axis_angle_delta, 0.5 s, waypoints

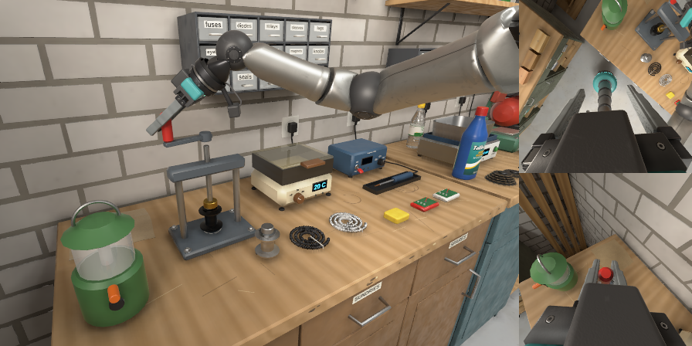R 625 -290 308, 76 8 -65, 11 -99 0, 21. L 395 -40 526, 0 0 -100, 0 -100 0, 80. Camera 265 253 461, 23 -89 -39, -97 -24 0

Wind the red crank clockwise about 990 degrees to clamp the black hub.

right position: 4.4 -8.3 -0.1; rotation: -0.01 -0.01 -1.00 16.5; gripper: 1.0
left position: 0.1 0.1 0.0
